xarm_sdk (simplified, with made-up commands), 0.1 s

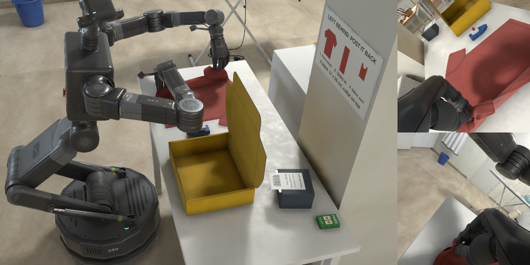R 322 81 51, 0 19 -98, 0 98 19, 0, tips 15 38 125, 22 51 126, 3 48 125, -13 47 122, -28 49 109. L 585 97 94, -1 8 -100, -1 100 8, 0, tips 14 -40 125, 22 -51 126, 5 -52 125, -12 -47 122, -27 -49 110. Base. Camera 94 -1519 1187, 19 73 -66, 97 -25 0
right.set_servo_cartesian([322.3, 80.5, 51.1, 168.9, -0.1, -180.0])
right.set_gripper_position(0)
right.move_thumb(14.9, 38.2, 124.5)
right.move_index(21.8, 51.1, 125.9)
right.move_middle(3.0, 48.3, 124.5)
right.move_ring(-12.7, 46.9, 121.6)
right.move_little(-28.0, 49.2, 109.4)
left.set_servo_cartesian([584.9, 97.1, 94.4, 175.4, -0.3, -179.6])
left.set_gripper_position(0)
left.move_thumb(14.2, -40.4, 124.8)
left.move_index(22.0, -50.7, 125.8)
left.move_middle(4.9, -51.8, 125.5)
left.move_ring(-12.5, -47.4, 121.9)
left.move_little(-27.1, -49.2, 109.5)
base.move(0.0, 0.0, 0.0)

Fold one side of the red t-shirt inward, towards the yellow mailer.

right.set_servo_cartesian([322.6, 72.7, 50.9, 166.2, 0.0, -179.9])
right.move_thumb(20.1, 77.0, 102.8)
right.move_index(18.2, 27.1, 113.8)
right.move_middle(4.9, 39.2, 119.4)
right.move_ring(-12.6, 46.8, 121.1)
right.move_little(-27.5, 49.7, 109.4)
left.set_servo_cartesian([585.1, 77.8, 92.9, 172.6, -0.2, -179.6])
left.move_thumb(20.3, -80.2, 102.3)
left.move_index(18.5, -26.5, 113.6)
left.move_middle(5.0, -40.0, 119.2)
left.move_ring(-12.4, -48.0, 121.9)
left.move_little(-27.0, -49.2, 109.5)
base.move(-0.2, -0.1, 0.0)
